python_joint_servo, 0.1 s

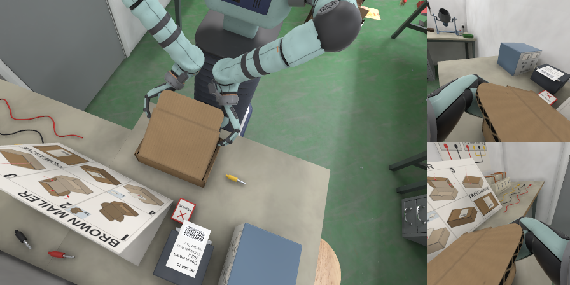R joints 111 31 -122 110 -162 97 6, 542 -105 945, 74 27 -62, 25 -96 -13, 7, tips 14 29 105, 20 48 104, 6 49 105. L joints 111 31 -122 110 -162 97 6, 540 104 946, 74 -27 -61, -24 -96 12, 0, tips 14 -32 104, 19 -43 104, 6 -43 105. Torso joints 261. Base. Camera 832 139 1552, -43 -7 -90, -36 93 10
right.servo_j([1.929, 0.545, -2.136, 1.916, -2.836, 1.687, 0.098])
right.gripper.move(0.007)
right.move_thumb(0.014, 0.029, 0.105)
right.move_index(0.020, 0.048, 0.104)
right.move_middle(0.006, 0.049, 0.105)
left.servo_j([1.935, 0.534, -2.135, 1.916, -2.828, 1.700, 0.099])
left.gripper.move(0.000)
left.move_thumb(0.014, -0.032, 0.104)
left.move_index(0.019, -0.043, 0.104)
left.move_middle(0.006, -0.043, 0.105)
torso.move(0.261)
base.move(0.000, 0.000, 0.000)

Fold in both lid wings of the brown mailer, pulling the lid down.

right.servo_j([1.933, 0.572, -2.119, 1.935, -2.809, 1.668, 0.082])
right.gripper.move(0.012)
right.move_thumb(0.014, 0.025, 0.105)
right.move_index(0.019, 0.052, 0.105)
right.move_middle(0.006, 0.053, 0.105)
left.servo_j([1.934, 0.534, -2.134, 1.915, -2.827, 1.697, 0.097])
left.move_thumb(0.015, -0.057, 0.092)
left.move_index(0.017, -0.032, 0.099)
left.move_middle(0.004, -0.034, 0.100)
